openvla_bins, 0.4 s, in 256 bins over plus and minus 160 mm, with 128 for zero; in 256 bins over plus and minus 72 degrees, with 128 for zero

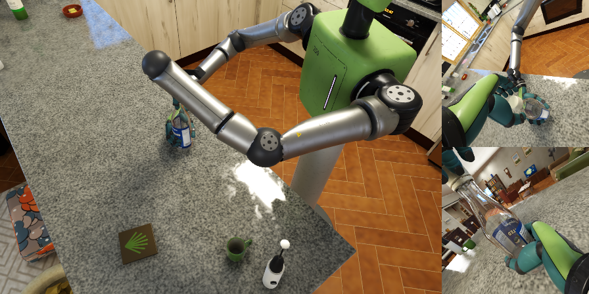R -125 -31 1094, 48 83 -27, -85 38 -35, 38, tips 19 20 123, 22 72 124, 4 74 125, -12 80 121, -28 87 110. L -131 -154 975, -1 64 77, -12 76 -64, 52, tips 15 -14 124, 21 -80 125, 4 -80 125, -12 -81 122, -27 -83 109. Camera 1778, 0 -64 -77

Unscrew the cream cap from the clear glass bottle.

128 128 128 128 128 128 61 128 128 128 128 128 128 128 128 128 128 128 128 128 128 128 128 128 128 128 128 128 137 128 128 128 128 128 128 128 128 128 128 128 128 128 128 128
